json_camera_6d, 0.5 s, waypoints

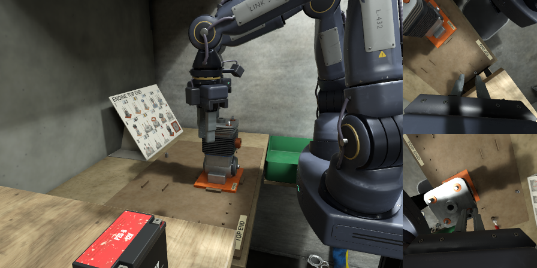R 41 -69 875, 1 95 31, -79 -18 58, 13. L 12 2 607, 1 95 32, 45 28 -85, 26. Base. Camera 1242, -1 -95 -31
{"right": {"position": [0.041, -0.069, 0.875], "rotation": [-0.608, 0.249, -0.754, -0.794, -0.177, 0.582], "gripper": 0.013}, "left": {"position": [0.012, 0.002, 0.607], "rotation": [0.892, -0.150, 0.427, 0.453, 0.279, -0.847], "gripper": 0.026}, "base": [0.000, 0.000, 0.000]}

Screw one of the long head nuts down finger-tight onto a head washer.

{"right": {"position": [0.042, -0.070, 0.876], "rotation": [-0.972, -0.063, 0.227, 0.236, -0.311, 0.921], "gripper": 0.000}, "left": {"position": [0.012, 0.002, 0.607], "rotation": [0.892, -0.150, 0.427, 0.453, 0.279, -0.847], "gripper": 0.026}, "base": [0.000, 0.000, 0.000]}
